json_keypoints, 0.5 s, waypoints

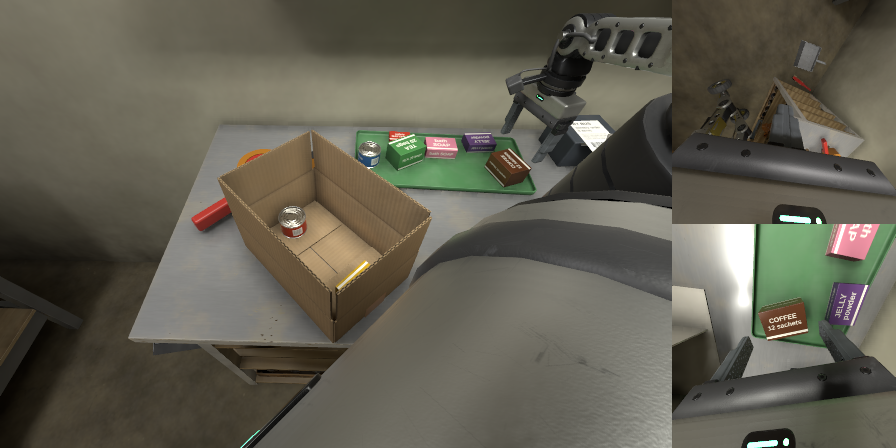R 212 -712 921, 0 1 -100, 91 -41 0, 93. L 388 351 1092, 22 -13 -97, 84 -48 26, 0. Base. Head -43 53. Camera 95 -51 1339, 44 -41 -80, -68 -73 0
{"right": {"points": [212.6, -713.3, 1041.4, 161.2, -689.0, 921.6, 263.7, -735.6, 921.1]}, "left": {"points": [361.0, 366.8, 1208.2, 396.2, 346.6, 1094.8, 379.5, 356.3, 1089.7]}, "base": [0.0, 0.0, 0.000], "head": [-0.748, 0.926]}

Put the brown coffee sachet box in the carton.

{"right": {"points": [212.2, -713.3, 973.9, 160.7, -690.4, 853.9, 263.6, -736.0, 853.9]}, "left": {"points": [360.8, 366.9, 1208.2, 396.2, 346.6, 1094.8, 379.0, 356.5, 1089.6]}, "base": [0.1, 0.0, 0.000], "head": [-0.747, 0.926]}
